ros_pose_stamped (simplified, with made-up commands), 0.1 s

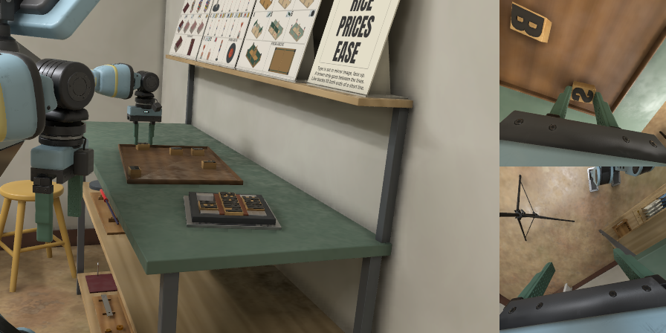R 380 -305 118, 0 0 -100, 0 100 0, 110. L 249 817 36, -1 0 -100, -88 -47 1, 41. Base. Camera 686 -1119 410, -3 98 -22, 100 5 8
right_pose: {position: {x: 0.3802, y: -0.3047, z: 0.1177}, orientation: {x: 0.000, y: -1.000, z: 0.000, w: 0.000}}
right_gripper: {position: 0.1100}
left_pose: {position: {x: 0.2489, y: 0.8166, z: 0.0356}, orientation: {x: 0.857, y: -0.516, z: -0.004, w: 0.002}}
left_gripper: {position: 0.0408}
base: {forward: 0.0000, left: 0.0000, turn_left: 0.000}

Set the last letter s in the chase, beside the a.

left_pose: {position: {x: 0.2489, y: 0.8166, z: 0.0406}, orientation: {x: 0.857, y: -0.516, z: -0.004, w: 0.002}}
left_gripper: {position: 0.0313}
base: {forward: 0.0001, left: 0.0002, turn_left: 0.000}
